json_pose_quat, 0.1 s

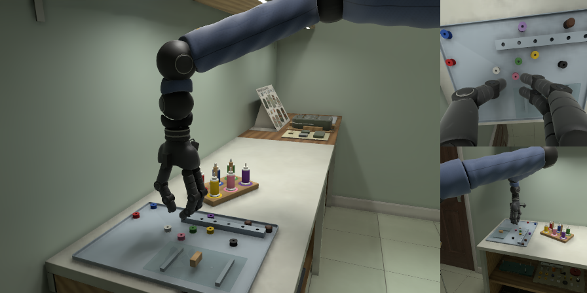R 784 -366 90, 2 -1 -100, -99 16 -2, 25, tips 0 -26 177, 15 22 178, -15 22 178. Base. Camera 408 299 450, 36 -90 -26, -93 -37 -1
{"arm": {"position": [0.784, -0.366, 0.090], "rotation": [0.003, -0.647, 0.762, -0.009], "gripper": 0.025, "thumb": [0.000, -0.026, 0.177], "index": [0.015, 0.022, 0.178], "middle": [-0.015, 0.022, 0.178]}, "base": [0.000, 0.000, 0.000]}

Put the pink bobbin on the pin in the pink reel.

{"arm": {"position": [0.784, -0.361, 0.080], "rotation": [0.006, -0.654, 0.757, -0.009], "gripper": 0.023, "thumb": [0.000, -0.024, 0.177], "index": [0.015, 0.020, 0.178], "middle": [-0.015, 0.021, 0.177]}}
